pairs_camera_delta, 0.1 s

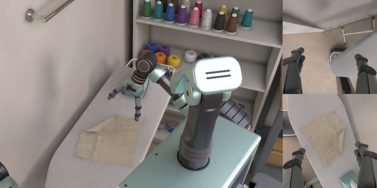R -73 53 1314, -40 73 55, -74 -61 28, 126, tips 0 -74 146, 12 73 147, -12 73 147. L -435 416 1050, -3 77 64, 62 -48 61, 126, tips 0 75 145, 12 -74 147, -12 -74 147. Camera 1962, 3 -77 -64

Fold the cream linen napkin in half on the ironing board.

R: position x=-11 y=+0 z=+14 rotation rx=+1.8 ry=+1.4 rz=-0.7 grip=-19 thumb thumb_x=+0 thumb_y=+12 thumb_z=+0 index index_x=+0 index_y=-12 index_z=+0 middle middle_x=+0 middle_y=-12 middle_z=+0 | L: position x=+0 y=+0 z=+0 rotation rx=+0.1 ry=+0.0 rz=+0.0
